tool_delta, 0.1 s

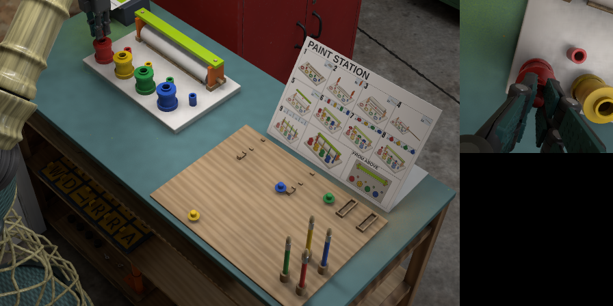R -393 1274 1686, 0 100 0, 70 1 -71, 11. Base. Camera 1407, 0 73 68, 100 0 0

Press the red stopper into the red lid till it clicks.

R499500509500500500489 B500500500
